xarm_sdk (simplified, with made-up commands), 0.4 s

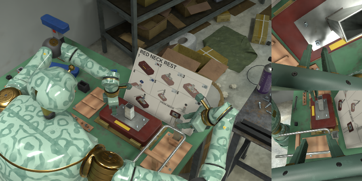R 470 -296 261, -7 74 -67, 100 9 -1, 47. L 454 76 88, 0 -1 -100, -69 -72 0, 24. Base. Camera -290 -664 1298, 54 44 -72, 61 -79 -2
right.set_servo_cartesian([470.0, -295.9, 261.1, -179.5, -47.7, 94.8])
right.set_gripper_position(359)
left.set_servo_cartesian([454.5, 76.5, 88.2, 179.9, -0.4, -43.7])
left.set_gripper_position(185)
base.move(0.0, 0.0, 0.0)

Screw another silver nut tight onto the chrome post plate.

right.set_servo_cartesian([469.9, -295.4, 261.2, -179.5, -47.7, 94.8])
left.set_servo_cartesian([411.0, 144.0, 91.1, 179.9, -0.5, -27.6])
